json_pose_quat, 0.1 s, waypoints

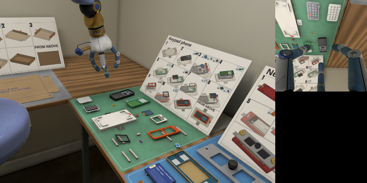R 542 156 972, 27 4 -96, 38 92 14, 67, tips 0 -42 146, 36 21 147, -36 21 147. Camera 205 -632 1293, 48 76 -44, 86 -50 7
{"arm": {"position": [0.542, 0.156, 0.972], "rotation": [0.128, 0.201, 0.970, 0.045], "gripper": 0.067, "thumb": [0.000, -0.042, 0.146], "index": [0.036, 0.021, 0.147], "middle": [-0.036, 0.021, 0.147]}}

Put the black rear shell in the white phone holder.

{"arm": {"position": [0.551, 0.147, 0.969], "rotation": [0.129, 0.178, 0.975, 0.032], "gripper": 0.068, "thumb": [0.000, -0.042, 0.147]}}
